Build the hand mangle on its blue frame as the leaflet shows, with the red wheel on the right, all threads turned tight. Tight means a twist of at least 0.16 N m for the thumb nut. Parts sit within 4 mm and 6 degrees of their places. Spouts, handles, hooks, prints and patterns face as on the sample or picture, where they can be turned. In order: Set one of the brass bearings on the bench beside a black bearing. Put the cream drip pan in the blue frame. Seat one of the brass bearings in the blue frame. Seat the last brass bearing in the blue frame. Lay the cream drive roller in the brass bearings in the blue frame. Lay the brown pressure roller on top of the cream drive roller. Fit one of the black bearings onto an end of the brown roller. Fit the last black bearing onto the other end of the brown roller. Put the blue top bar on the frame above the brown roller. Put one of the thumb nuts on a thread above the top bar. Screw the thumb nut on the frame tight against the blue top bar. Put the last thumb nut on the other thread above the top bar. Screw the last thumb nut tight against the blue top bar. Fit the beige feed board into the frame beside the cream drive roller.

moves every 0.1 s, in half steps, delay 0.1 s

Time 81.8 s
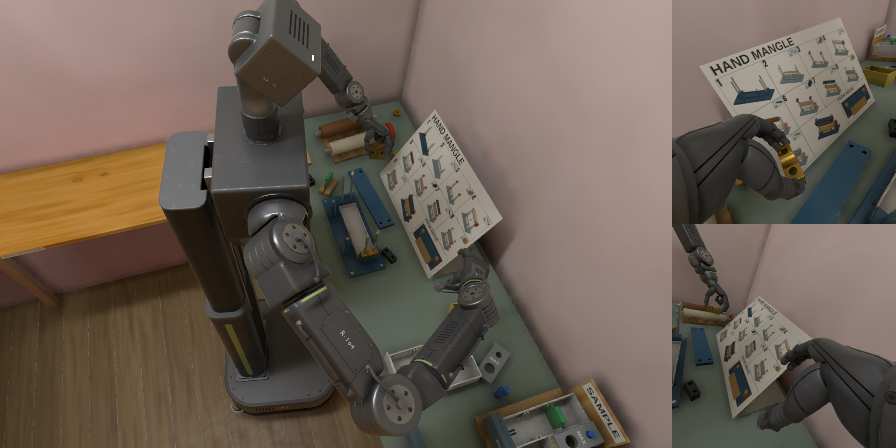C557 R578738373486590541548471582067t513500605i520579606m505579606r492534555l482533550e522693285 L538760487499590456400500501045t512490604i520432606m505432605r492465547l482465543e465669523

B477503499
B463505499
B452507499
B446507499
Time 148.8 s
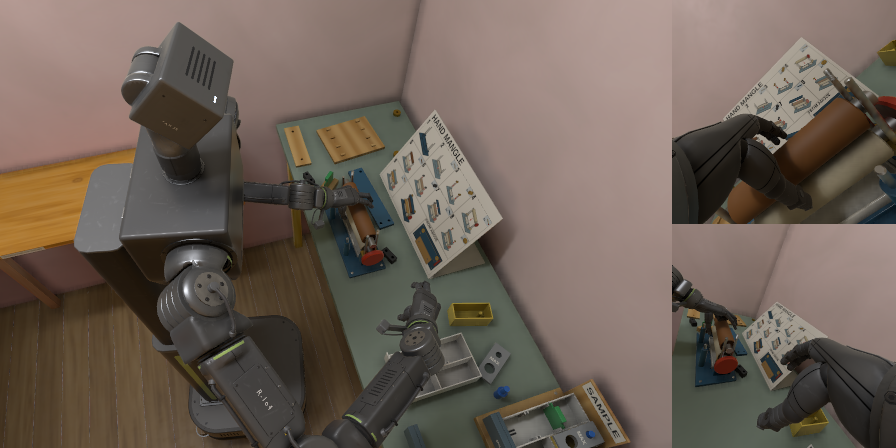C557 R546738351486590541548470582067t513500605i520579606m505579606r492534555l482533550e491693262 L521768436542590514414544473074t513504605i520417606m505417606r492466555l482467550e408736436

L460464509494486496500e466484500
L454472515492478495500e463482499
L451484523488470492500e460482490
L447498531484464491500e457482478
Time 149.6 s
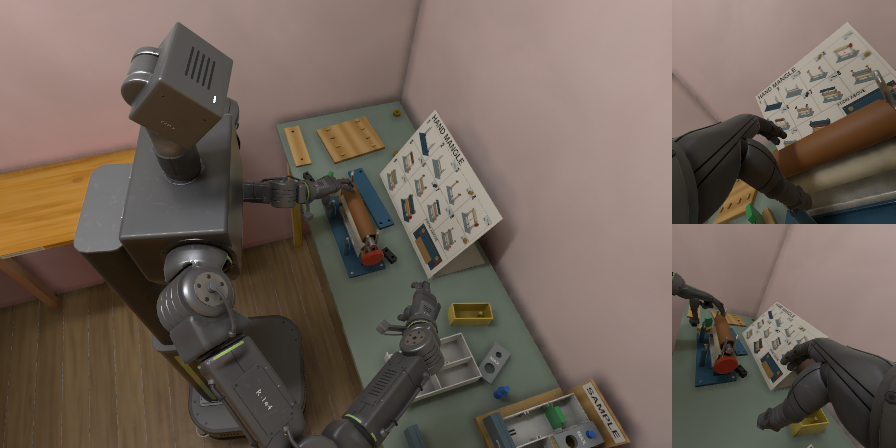C557 R546738351486590541548470582067t513500605i520579606m505579606r492534555l482533550e491693262 L508762442545588515429545446075t513504605i520417606m505417606r492466555l482467550e396730432

L445520542480454486500e476482509
L445520542480454486500e479484517
L445520542480454486500e481484512
L445518542482454487500e485488512
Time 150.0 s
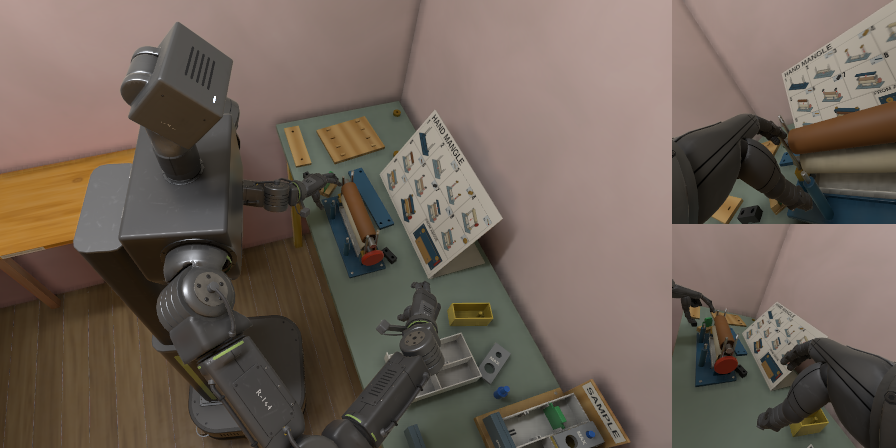C557 R546738351486590541548470582067t513500605i520579606m505579606r492534555l482533550e491693263 L500765448547587517446543428075t513504605i520417606m505417606r492466555l482467550e392727433

L450518543482454487500e488490507
L453520546482454487500e495494515
L461520549481454488500e501498513
L467522553481454488500e504504500
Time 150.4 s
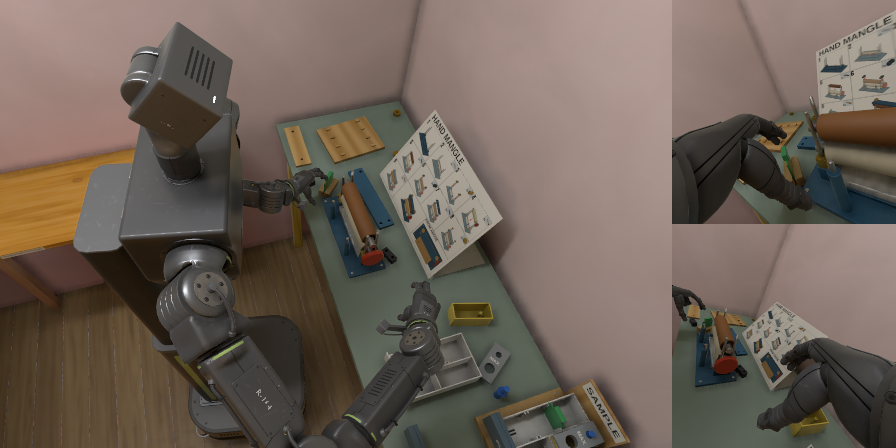C557 R546738351486590541548470582067t513500605i520579606m505579606r492534555l482533550e491693263 L492768456549585520472537411075t513504605i520417606m505417606r492466555l482467550e390725435

L472520556481454488500e511510489
L478522560481454488500e517514494
L482522560480456486500e522514507
L486522563480456486500e525516510
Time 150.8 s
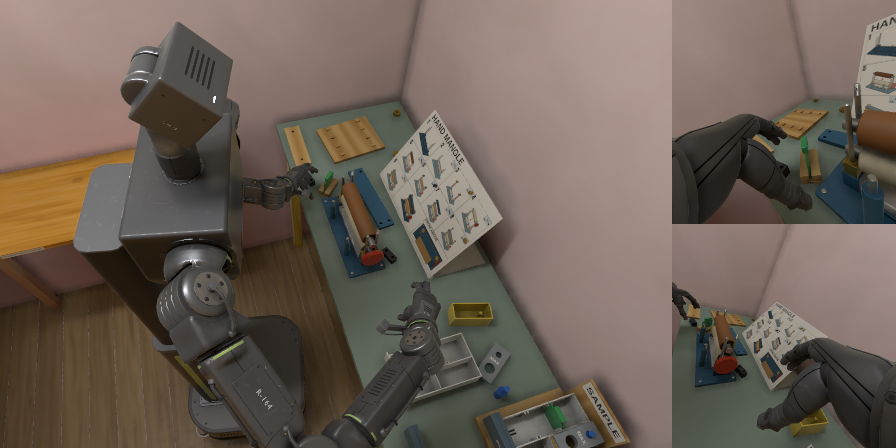C557 R546738351486590541548470582067t513500605i520579606m505579606r492534555l482533550e491693263 L487772465549584523498528404075t513504605i520417606m505417606r492466555l482467550e391726435

L486522565481454488500e529520502
L488522564481454488500e531522492
L487522563481454488500e534522489
L487524561482456487500e534522489
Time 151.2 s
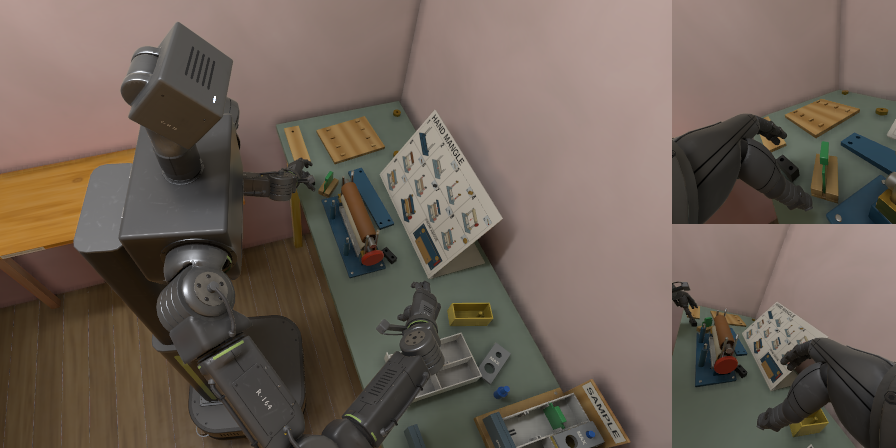C557 R546738351486590541548470582067t513500605i520579606m505579606r492534555l482533550e491693263 L485775474549583525520518404075t513504605i520417606m505417606r492466555l482467550e395729436

L489528556483460489500
L488536547486466490500
L491538538489472494500
L494538528492480495500
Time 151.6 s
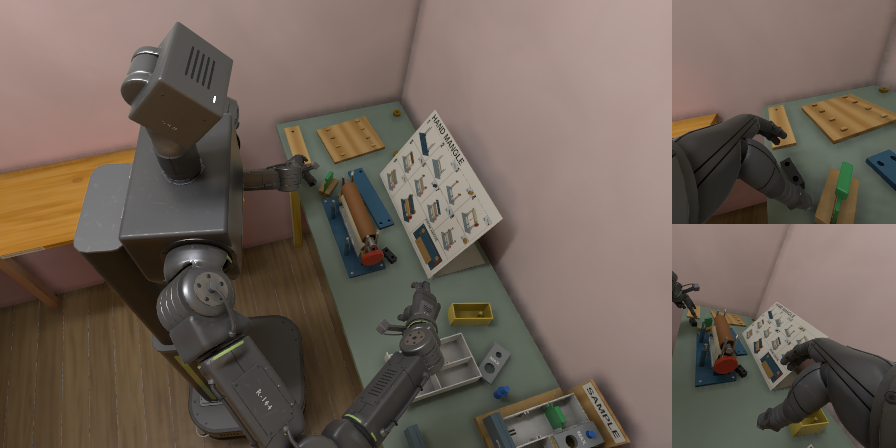C557 R546738351486590541548470582067t513500605i520579606m505579606r492534555l482533550e491693262 L484780484548583529545505411075t513504605i520417606m505417606r492466555l482467550e400732434

L494536519494486496500
L495530510
L497522503
hold
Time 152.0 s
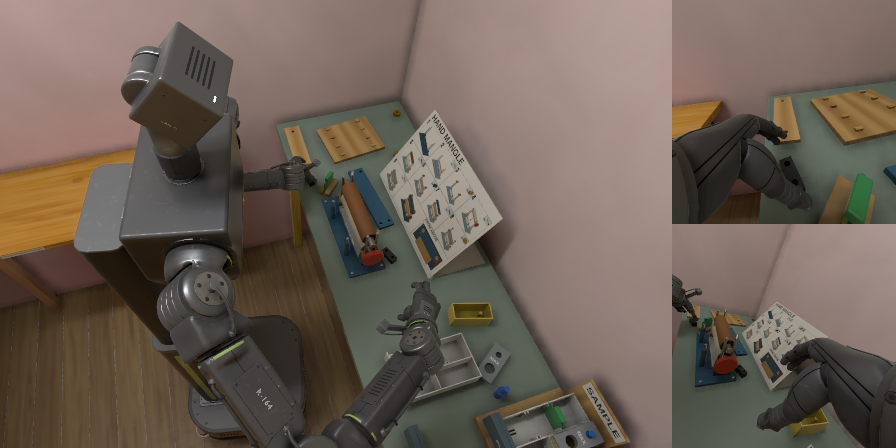C557 R546738351486590541548470582067t513500605i520579606m505579606r492534555l482533550e491693262 L483786488548583530553500415075t513504605i520417606m505417606r492466555l482467550e404734433

hold
hold
L498500501
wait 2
L498512501t500496500i500504500m500504500
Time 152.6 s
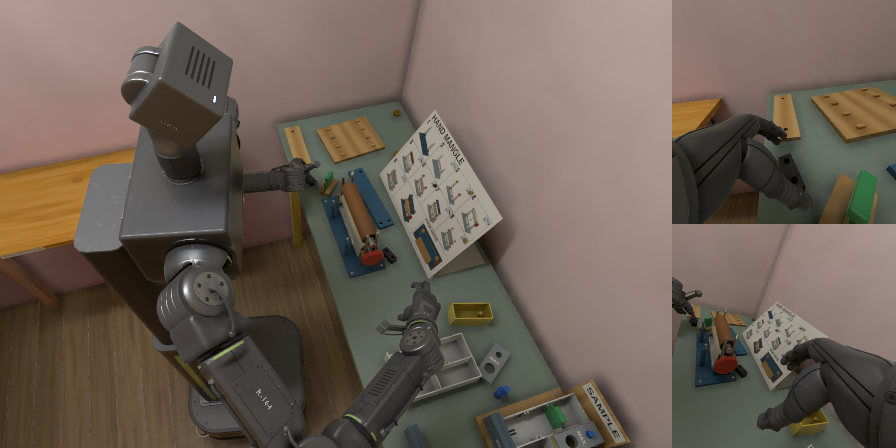C557 R546738351486590541548470582067t513500605i520579606m505579606r492534555l482533550e491693262 L483787488548583530553500415075t513504605i520417606m505417606r492466555l482467550e405735433

L498526501
L498536501t500496500e510504505
L497536499t500496500i500503500m500504500
L497528499501500502500t500496500i500503500m500504500
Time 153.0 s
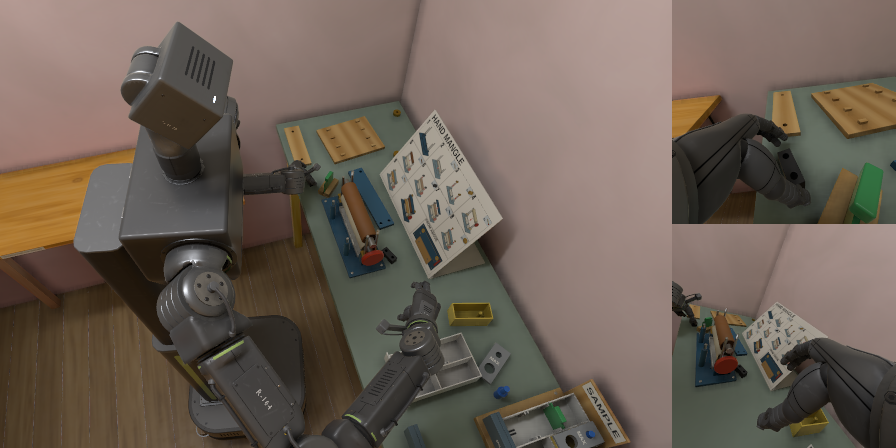C557 R546738351486590541548470582067t513500605i520579606m505579606r492534555l482533550e491693262 L483791488548583530554500416067t513500605i520421606m505421606r492466555l482467550e405735433

Lt500496500i500503500m500504500
L498506501t500496500i500503500m500505500
Lt500496500i500503500m500505500
Li500503500m500505500
